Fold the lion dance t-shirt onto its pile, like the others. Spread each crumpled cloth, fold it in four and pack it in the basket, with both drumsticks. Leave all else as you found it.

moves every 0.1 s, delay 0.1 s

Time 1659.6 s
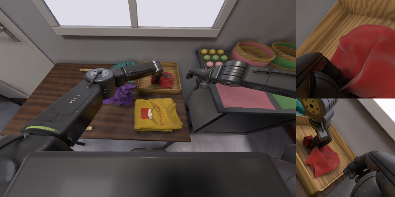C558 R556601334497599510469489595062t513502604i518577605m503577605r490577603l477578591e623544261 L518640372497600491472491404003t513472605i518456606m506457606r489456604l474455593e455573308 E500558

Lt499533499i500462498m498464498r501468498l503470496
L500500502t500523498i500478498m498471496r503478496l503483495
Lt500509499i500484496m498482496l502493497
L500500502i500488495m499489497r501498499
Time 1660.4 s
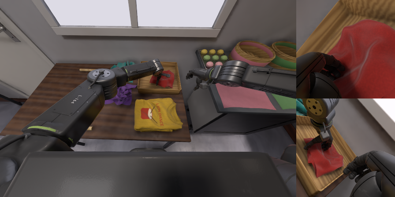C558 R556601334497599510469489595062t513502604i518577605m503577605r490577603l477578591e623544261 L519640374497600491472491404076t513502605i518412602m503416604r490419602l477420590e457573308 E500558

L500499501i500507504m500504501
L499500501i500506504m500504501
L500500501i500504502m500503500
L500500501
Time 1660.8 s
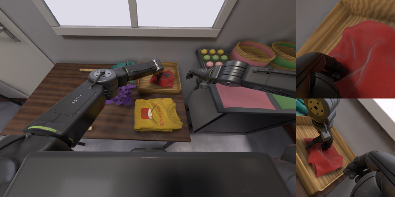C558 R556601334497599510469489595062t513502604i518577605m503577605r490577603l477578591e623544261 L519640375497600491472491404071t512502605i518418605m503419606r489419602l477420590e458573308 E500558

L500501501m501502500
L499500501
L499500501
L499500501
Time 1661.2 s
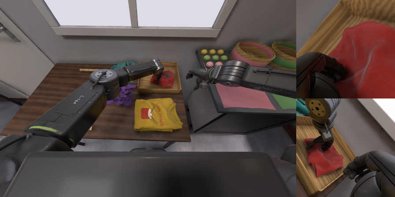C558 R556601334497599510469489595062t513502604i518577605m503577605r490577603l477578591e623544261 L519640375497600491472491404069t512502605i518420606m503421605r489419602l477420590e459573308 E500558

L500500501
L500500501m500498500
L500501501
L500500501m500497500
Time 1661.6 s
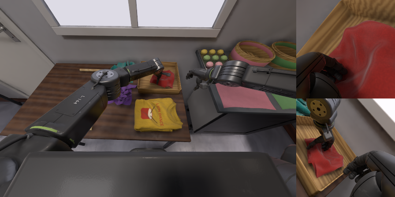C558 R556601334497599510469489595062t513502604i518577605m503577605r490577603l477578591e623544261 L519640376497600491472491404068t512502605i518420606m504422605r489419602l477420590e460574308 E500558

L500500501m500497500
L500500501m500496500
L500501501i500500499
Lm500496500
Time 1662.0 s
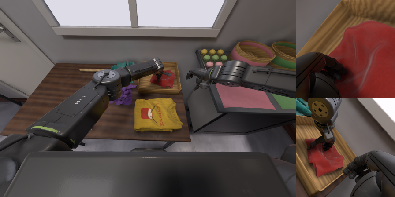C558 R556601334497599510469489595062t513502604i518577605m503577605r490577603l477578591e623544261 L520640377497600491472491404069t512502605i518420606m504421605r489419602l477420590e462574307 E500558

L499500500
Lm499496501
Li500500501
hold
hold
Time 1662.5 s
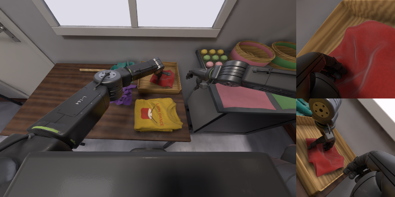C558 R556601334497599510469489595062t513502604i518577605m503577605r490577603l477578591e623544262 L520640377497600491472491404069t512502605i518419605m503419605r489419602l477420590e463574307 E500558

Lm500497500
hold
L498499498500500500500t500498500i500501500m500501500r500502500l500503501
L498492498501500499500t500493500i500507500m500508500r500508500l500505502
L497483497502500499500t500497500i500501500m500501500r500505500l500502501
L496473496503500499500t500488501i500505501m500503500r500504500l500501500
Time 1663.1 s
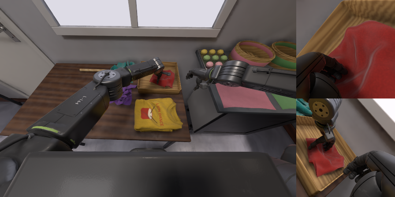C558 R556601334497599510469489595062t513502604i518577605m503577605r490577603l477578591e623544261 L520640377497600492472491404065t513499605i518422606m503421605r489422602l477424591e462574307 E500558

L495466494503500499500t501478498i499510500m500506499r500503500l500502500
L490461491504501499500t501476497i499513499m500508499
L486458490504502498500t500507499i500495499m500501500l499502500
L487467491t499513501i501495500m500501501r500502500
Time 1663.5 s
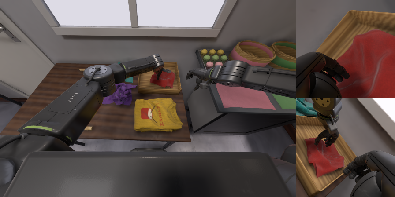C558 R556601334497599510469489595062t513502604i518577605m503577605r490577603l477578591e623544261 L519632376498600495472494404042t513483605i517430606m503427605r489426602l477426591e454569309 E500558

Lt499512501i501499500m500503501r500504500l500503500
L495491496t500504500i500503500m500502500r500501500l500500501
Ll500499500
Ll500499500
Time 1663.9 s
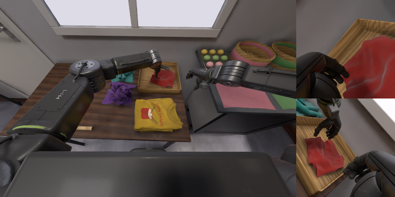C558 R556601334497599510469489595062t513502604i518577605m503577605r490577603l477578591e623544261 L516623374500600498471498404048t512491605i518430606m503430606r489430602l477428592e447566311 E500558

Ll500499499
Ll500498499
R497499499500499500500 L498493498
R495499498499497500500 L497484496501501500500l499498499
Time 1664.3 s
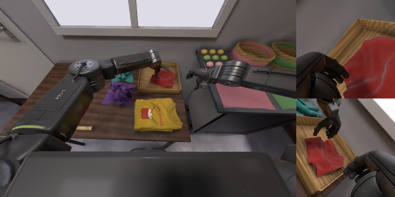C558 R556601334497599510469489595062t513502604i518577605m503577605r490577603l477578591e623544261 L516623374500600498471498404049t513492605i518429606m503429605r489429602l478429593e446566311 E500558

R492499498499495499500 L495475494502502500500l499499499
R490499497498494499500 L492470491502504499500l499497499
R487499497498493499500 L485469487502505499500l499497499
R485499497497492499500 L479470484501506499500
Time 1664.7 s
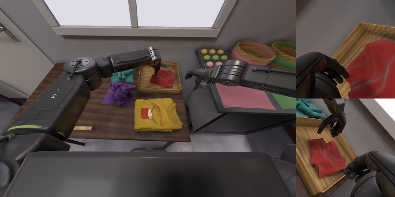C558 R555601333497600509466491593062t513502604i518577605m503577605r490577603l477578591e622543262 L514617373500600499469499405049t513492605i518429606m503429605r489429602l478430593e443563311 E500558

R482499497498491499500 L470473478500508500500
R480499497498490499500 L462475474499510500500e450485492
R478499496498490499500 L455478469499511500500
R477499496498489499500 L451481466499512500500
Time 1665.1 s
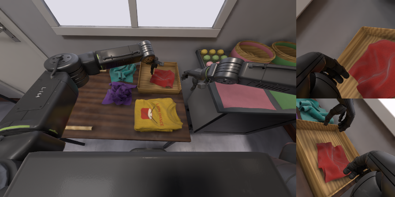C558 R551601333497600506459493591062t513502604i518577605m503577605r490577603l477578591e621542266 L509610369500600501463501407049t513492605i518429606m503429605r489429602l478430593e431559310 E500558

R475500495498489498500 L450485463499513500500
R474500496498489498500 L452490462499513500500
R472501495498489499500 L455493460499513500500
R471501495498489499500 L458496460499513500500
